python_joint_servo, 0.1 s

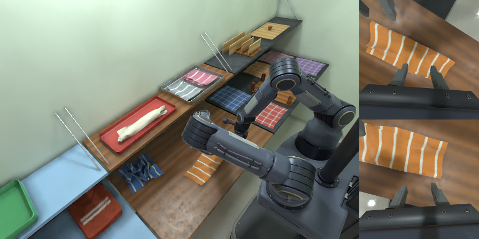R joints -55 66 -36 115 67 15 -51, 396 -18 108, 16 6 -98, 35 -94 0, 53. L joints 16 58 32 95 -53 58 -110, 465 123 145, -15 -5 -99, -40 92 1, 50. Torso joints 590. Base. Camera 50 659 1013, 55 -48 -69, -72 -69 -10
right.servo_j([-0.965, 1.158, -0.636, 2.008, 1.168, 0.270, -0.886])
right.gripper.move(0.053)
left.servo_j([0.273, 1.006, 0.563, 1.652, -0.918, 1.020, -1.925])
left.gripper.move(0.050)
torso.move(0.590)
base.move(0.000, 0.000, 0.000)

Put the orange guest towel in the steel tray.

right.servo_j([-1.086, 1.286, -0.699, 1.915, 1.196, 0.362, -0.670])
left.servo_j([0.249, 1.122, 0.559, 1.520, -0.949, 1.056, -2.065])
